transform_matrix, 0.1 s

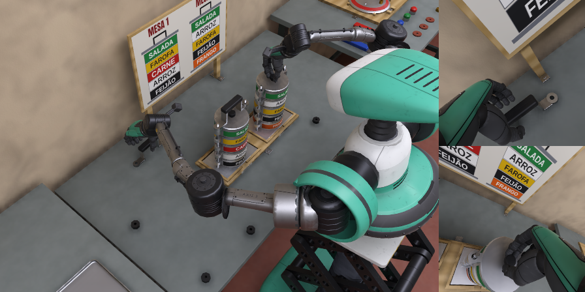R 492 -193 232, -8 4 -100, 93 -35 -9, 16, tips 15 29 124, 21 59 126, 4 60 125, -12 54 122, -27 55 109. L 726 203 58, 0 0 -100, -100 2 0, 50, tips 15 -14 125, 21 -79 125, 4 -79 125, -13 -79 121, -27 -81 109. Base. Camera -93 790 1201, 41 -50 -76, -77 -64 0
right matrix: 0.347 0.934 -0.083 0.492 0.938 -0.345 0.035 -0.193 0.004 -0.090 -0.996 0.232; gripper: 0.016; thumb: 0.015 0.029 0.124; index: 0.021 0.059 0.126; middle: 0.004 0.060 0.125; ring: -0.012 0.054 0.122; little: -0.027 0.055 0.109
left matrix: -0.019 -1.000 0.003 0.726 -1.000 0.019 -0.003 0.203 0.003 -0.003 -1.000 0.058; gripper: 0.050; thumb: 0.015 -0.014 0.125; index: 0.021 -0.079 0.125; middle: 0.004 -0.079 0.125; ring: -0.013 -0.079 0.121; little: -0.027 -0.081 0.109
base: 0.000 0.000 0.000

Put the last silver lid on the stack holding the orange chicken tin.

right matrix: 0.346 0.935 -0.083 0.492 0.938 -0.344 0.034 -0.193 0.004 -0.090 -0.996 0.232; gripper: 0.001; thumb: 0.016 0.047 0.120; index: 0.020 0.048 0.122; middle: 0.004 0.053 0.122; little: -0.027 0.056 0.109
left gripper: 0.039; thumb: 0.015 -0.020 0.125; index: 0.021 -0.075 0.125; middle: 0.004 -0.074 0.125; ring: -0.013 -0.075 0.121; little: -0.027 -0.075 0.109
